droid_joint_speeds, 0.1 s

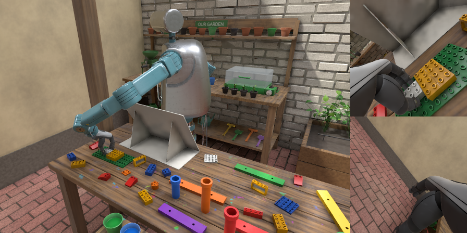R joints -49 19 92 120 86 -83 -28, 98 -581 215, 0 0 -100, 97 -26 0, 96, tips 15 -12 123, 21 106 124, 4 106 125. L joints 72 59 -96 72 123 -74 -121, 400 367 27, 0 0 -100, 50 87 0, 25, tips 15 -26 124, 23 -66 125, 6 -66 125. Torso joints 291. Base. Camera -31 1360 654, 7 -92 -40, -100 -6 -2

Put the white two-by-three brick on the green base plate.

[0.00, 0.01, 0.00, 0.01, -0.01, 0.00, 0.02, 0.00, 0.000, 0.000, 0.000, 0.000, 0.000, 0.000, 0.000, 0.000, 0.000, -0.04, -0.05, 0.01, -0.09, 0.01, 0.00, -0.05, 0.89, 0.000, 0.000, 0.000, 0.000, 0.000, 0.000, 0.000, 0.000, 0.000, -0.001, 0.000, 0.000, 0.00]
